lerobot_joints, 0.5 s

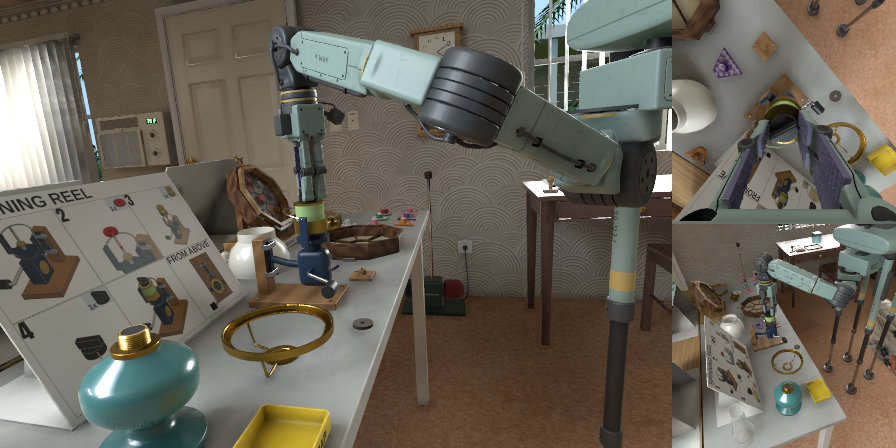R joints -40 109 71 88 71 108 96, 729 -65 217, 0 0 -100, -50 87 0, 36. Torso joints 592. Camera 653 715 306, 4 -98 -20, -100 -2 -8
{"j1.pos": -39.9, "j2.pos": 108.9, "j3.pos": 71.2, "j4.pos": 87.9, "j5.pos": 70.5, "j6.pos": 108.4, "j7.pos": 95.8, "grip.pos": 30, "t1.pos": 591.5}

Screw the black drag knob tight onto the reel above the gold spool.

{"j1.pos": -39.7, "j2.pos": 108.2, "j3.pos": 70.6, "j4.pos": 87.9, "j5.pos": 71.3, "j6.pos": 109.3, "j7.pos": 161.7, "grip.pos": 23, "t1.pos": 591.0}
